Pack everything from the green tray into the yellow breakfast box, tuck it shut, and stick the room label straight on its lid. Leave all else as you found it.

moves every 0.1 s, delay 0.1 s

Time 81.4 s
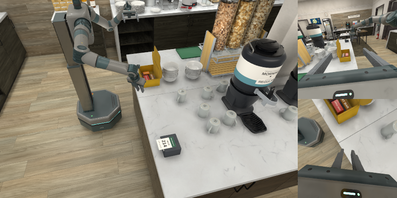C544 R484739516517594531589498455030e391652511 L457682717522517404403497478128e382728801

B491430500
B491430500
B491430499
B491429499
B492430499
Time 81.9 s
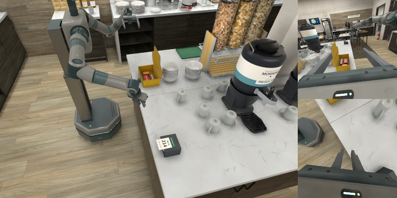C544 R487739477517594531589498455030e394652473 L461682678521517404403497478128e386728763

B492431499
B491432499
B491433499
B492435499
B492436499
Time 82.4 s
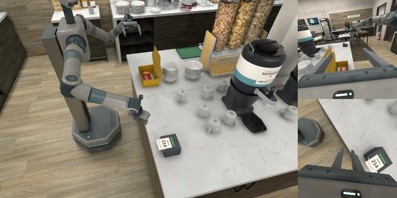C544 R490739438517594531589498455030e397652434 L465682640521517404402497478128e390728725

B492438500
B493440500
B493443499
B493445499
B494448499
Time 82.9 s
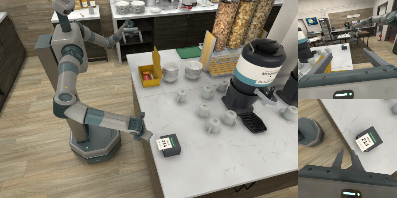C544 R494739402517594531589498454030e400652394 L469682603521517404402497478128e394728685

B494451499
B494455499
B495458500
B495461500
B496464500
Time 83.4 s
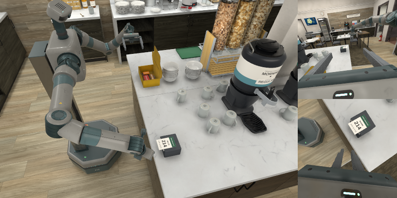C544 R495739379518593531589498454030e402652374 L471682580521517404402497479128e396728664

B496468500
B497472500
B497476499
B497480499
B498484500
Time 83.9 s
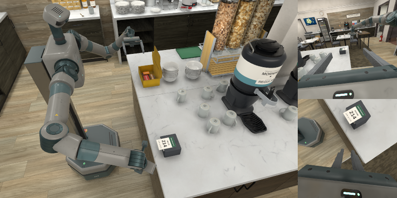C544 R497739362518593531589498454030e403652355 L473682563520518404402497479128e398728645

B499489500
B499493500
hold
hold
hold
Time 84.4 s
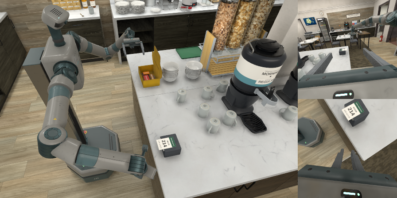C544 R497739359518594531589498454030e404652351 L473682560520517404402497479128e399728642

hold
hold
R501498515500499500500 L501503505504499498496
R503496532499497500500 L504507511508499496491
R506494552498495500500 L506509516511498494500
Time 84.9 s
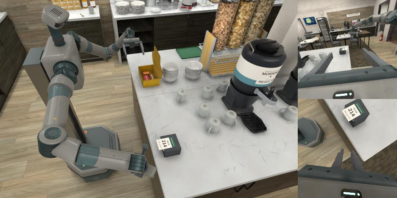C544 R498739363517594531589498455030e404653352 L474683561522521405402500478119e399726643

R508492564498494500500 L507511519512498493494
R509492571498493500500 L509514525515497494500
R510492572499493500500 L512517532518496494493
R510493573499493500500 L513518537519496495500
R510493573499493501500 L513519539519496495494
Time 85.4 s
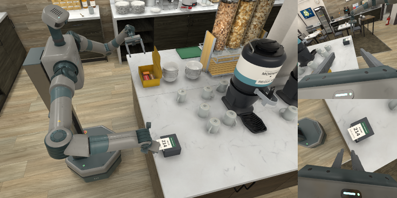C544 R502736394514595529594497465030e411661353 L479690573529541413404515476106e398718650

R509492573498493501500 L511517541519496496500
R509492573498493500500 L510515544520496496493
R509492573499493500500 L508512545519496496500
R509493573499493500500e547533530 L507511546519496497494
R510493573499493500500e551530536 L507510546519497498500
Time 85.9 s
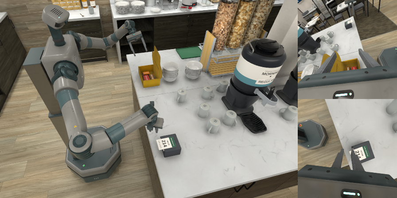C544 R507733427510596528597497475030e429678363 L484697593536562431407529477087e396708658

R510493573498493500500e553526541 L507508546518497498494
R510493573498493501500 L507507546517497499500
R509493573498493500500 L507508546516497500494
R509493572498493500500 L507507546516497501500
R509492572499493500500 L508508545515497502493
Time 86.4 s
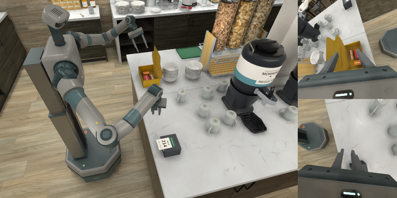C544 R513730461506597525599497486030e453688383 L488701614540578451408535481075e395699664

R509492572499493500500 L509509544513497503500
R510493572499493500500 L511510542512497504494e510488500
R510493572498493500500 L513511540510496505500e514491497
R510493571498493500500 L515513538509496506494
R509493572498493500500 L517515534507496507500
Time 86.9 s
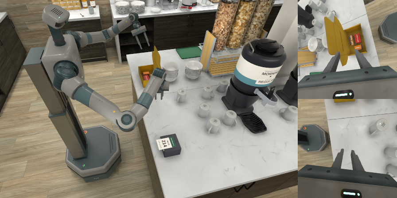C544 R517728490503597523600498497030e468690405 L493706631536587467407532483056e397694665

R509493571499493500500 L517516531506496508494
R509493571499493500500 L518517527505496509500e523483493
R510493571499493500500 L518517525504496510494e525480492
R510493571498493500500 L518515521504496510500
R509493571498493499500 L516514517503496510494
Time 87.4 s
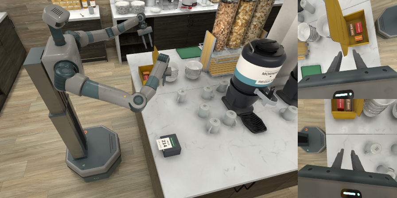C544 R523725527498598520600500509030e483685444 L503715646523594476404518479044e409686661

R509492570499493499500 L514513513503497510500
R510493569499493499500 L511512511503498510496
R510493564499494499500 L508509507504499509500
R508494556499495499500 L505505504504500507496
R505495540500496499500 L502503502504501506500
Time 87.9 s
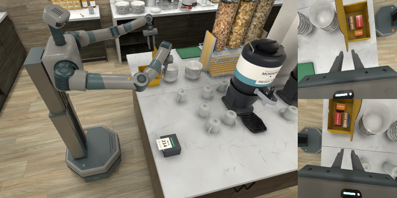C544 R527722558496599517598501520030e483675477 L508721652509598480403504477030e421680654

R503496524 L500502502503501505500
R501498510 L500500499502501504500
L500499498
R499499498500500500500
R499499498
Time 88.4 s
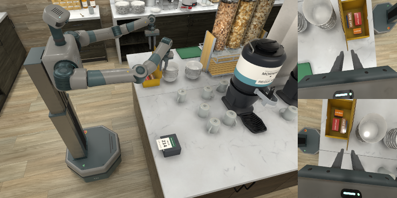C544 R528722565496599517598500522030e482672485 L509721652503598483402500478030e425678651

hold
hold
hold
hold
L498498497
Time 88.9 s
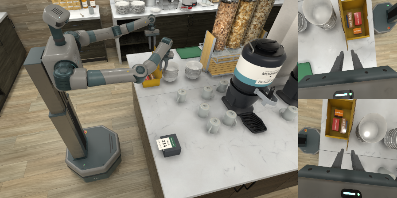C544 R528721565496599517598500522030e482672485 L509722653504598483402500478030e425678651

R499499496 L498497496
hold
L498497497
hold
hold
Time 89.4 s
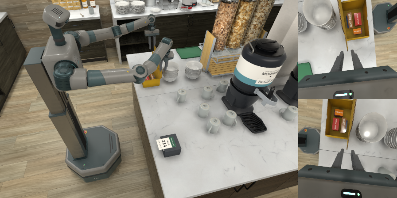C544 R529721564496599517598500522030e482672485 L509721652504598483402500478030e424678651

hold
R497510499500500500497 L498510497500500500497
R496521500500500500496 L498521494500499500500
R496530502500500500496 L498530493500499500496
R498530503501500500496e494520507 L499530493500499499495
R498527503 L499525494
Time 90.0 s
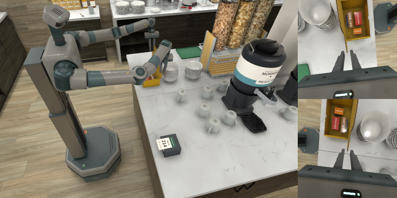C544 R528729565496599516598500522022e481677485 L508729650504598483403500478022e423683651

R498519502500500500496 L499519495501500500496
R498510501500500499500 L499510496
R498503499500500499496 L499504497500500500496
R498500498
R498499498500500500496 L499498499500500500496
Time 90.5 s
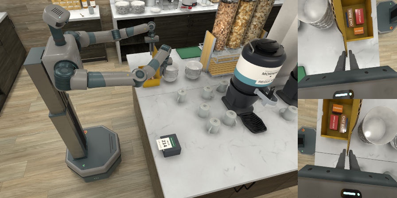C544 R528736566496599517598500522014e480681486 L508736649504598483403500477014e422686651

hold
R499499499500500500497 L499498499500500500497
hold
R499498499500500500497 L499498498500500500497
hold
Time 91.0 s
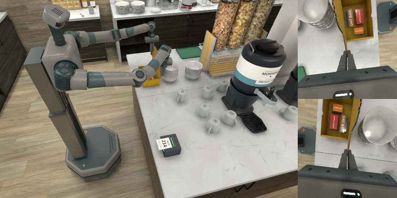C544 R528736566496599516598500522002e480681486 L509736649504598483403500477003e422686651

R497498498500501500500 L498498498500499500500
R493498498501509500500 L494498496500492499500
R489498498501518500500 L490498495500483499500
R485498498500525500505 L486498493500475500505
R483498499500529500500 L485499491500471500500
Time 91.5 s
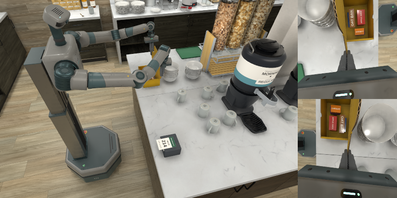C544 R526736566498599517599500512002e480682484 L507736649506598483405500468002e420688653

R482499501500530501500 L485499489500469500500
R482499502501531501500 L486499488500469501500
R483499504500531501500 L487499486500469501500
R483499505500531500500 L488499485500469500500
R483499507501531500500e494512511 L489499484500469500500
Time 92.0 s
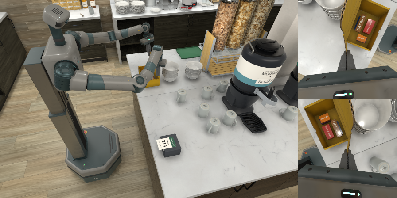C544 R518736567507599516592500461002e480688480 L501736644513598488434500425002e409695658

R484499508501531499500e493512514 L490499484500469499500
R485499510501531499500 L491499483500469499500
R486500511501531498500 L492500482500470498500
R486501512502531498500 L493501482500470497500e497509497
R487501512502531497500e493503519 L494501481500470497500e497503500
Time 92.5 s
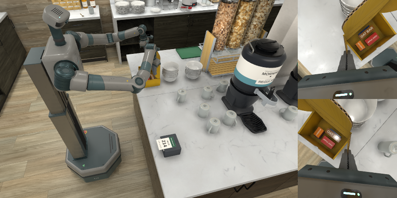C544 R512737572516598511562499422002e476693486 L497736637520598497478501403002e405700658

R488501512503530496500e495498517 L495501481499470495500e497504500
R488503511504529493500e497497513 L494503482499471493500
R487507508506523487500e501497502 L492508484500477486500
R485513504507516480500e503500492 L488514488502484479500
R484517499507508474500e504503485 L485518492504492474500
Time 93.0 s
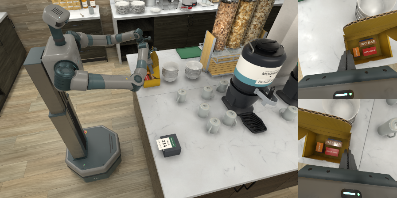C544 R507739577529595507526500403002e475693490 L495738631530595506518501402002e401703658

R484518496506502473500e503502487 L484520495506498473500
R488516496505500478500e504495492 L487517497505501478500
R492512497503500484500e504490497 L491513498504501485500
R497507498502500491500e502493501 L496508498502500492500
R499502498 L498504499501500497500
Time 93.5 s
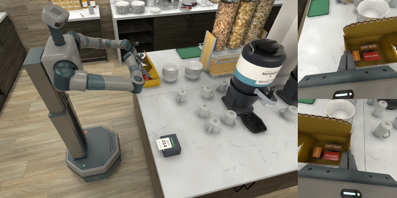C544 R501747576563576514520501402002e478692484 L489746628563576515524499403002e376713663

hold
R499498498
hold
hold
hold
L499500499500500500516
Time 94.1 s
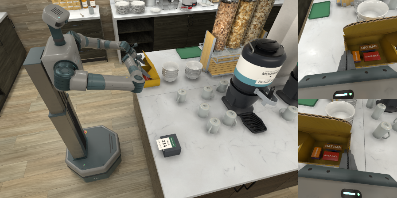C544 R501747576564575514521501402002e478692484 L489746628564575515524499403002e375713663

hold
hold
hold
L494492498
L484481495
L481468499500503501503
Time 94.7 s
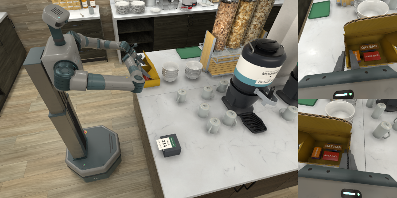C544 R501747576564576514521501402002e478692484 L488745628564575515524499403018e374712664

L484459509500509503500
L495454522500516505506
L505453533500521507500
L516455533500527508507
L525457524500533508500
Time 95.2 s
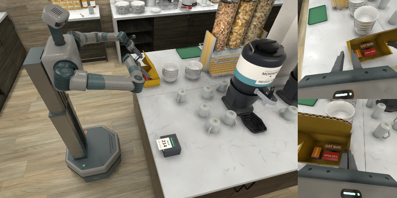C544 R501747576564576514521501402002e478692484 L484729635561579505507500400027e371698671

L532462504500537509508
L536468483500539509500
L538476464501539509507
L537482452501538509500
L533487443502537509507
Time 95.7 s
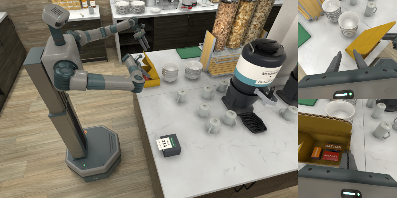C544 R501747576564576514521501402002e478692484 L501713634540587472448496415049e401688665

L527490438502536509500
L519493436502535509508
L510494436502534510500e561473455
L500494443502532510506e549466462
L490494454502528509500e534465473
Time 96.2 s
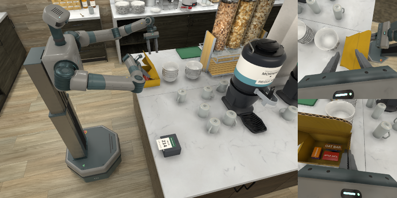C544 R501747576564576514521501402002e478692484 L511710609509591460413487452064e426681649

L483497468502521506500e516474487
L480505482501511502500e501490501
L481510490501504496500e489504512
L482512494502501491500e479511520
L482511495503500487500
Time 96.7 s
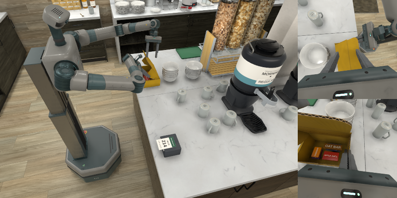C544 R501747576564576514521501402002e477692484 L504711595493593463404484478070e430673647

L483511495504500484500
L485513496504500483500
L487516496504500482500
L490517497504500482500
L493516497503500484500
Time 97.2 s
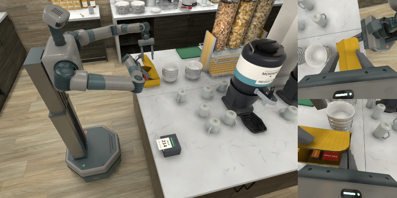C544 R501747576565575514521501402002e478692484 L498716593514594469403507478070e419677657

R499498499500500501514 L495511498502500488500
L497506498
hold
hold
R495501497e500497502
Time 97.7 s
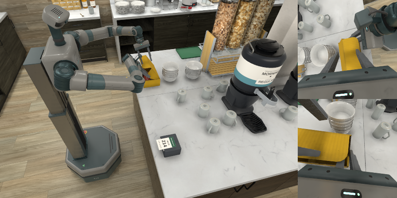C544 R501747576564575514521501402016e478692484 L496721593529591471405524478070e411681661

R487502496e502491503
R480503494e502490504
R476504493e501492505
R484505487503500506500e507488487
R499505477510498516500e514490453
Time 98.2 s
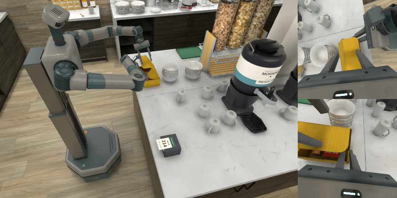C544 R495748575564575514521501402016e478689485 L496721593529591471405523479070e411681661

R510507475512498520500
R509511483509498514500
R502515494
R499514501
R499510501
